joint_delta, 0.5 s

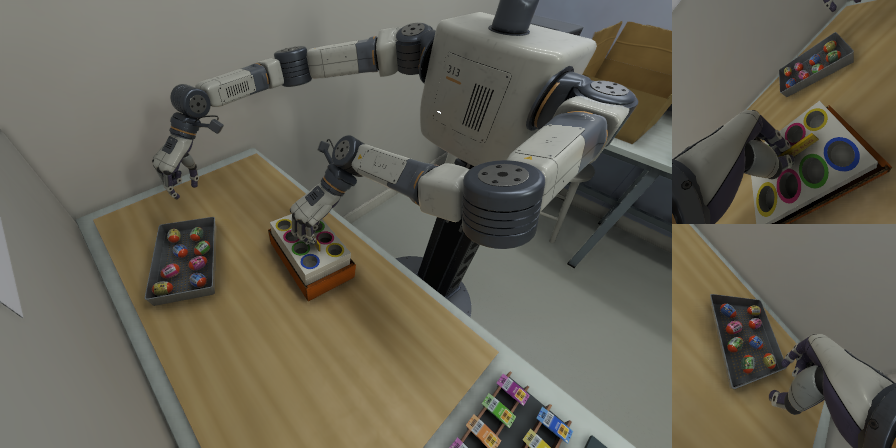R joints 71 49 -69 62 83 -53 -10, 708 -378 146, 0 0 -100, 94 33 0, 26, tips 15 19 125, 15 75 126, 6 44 74, -10 41 66, -22 39 60. L joints 88 9 -106 101 44 -75 97, 519 -78 118, 4 0 -100, -99 13 -4, 0, tips 15 -37 124, 21 -51 126, 4 -52 124, -13 -51 122, -28 -50 109. Torso joints 735. Base. Camera 790 381 688, -43 -55 -71, -80 60 2

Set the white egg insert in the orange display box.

R499500500499500501499499t500500500i500500500m500500500r500500499l500500500 L476493477481471518514500t502483494i500505498m500501499r500502499l501500500 T501
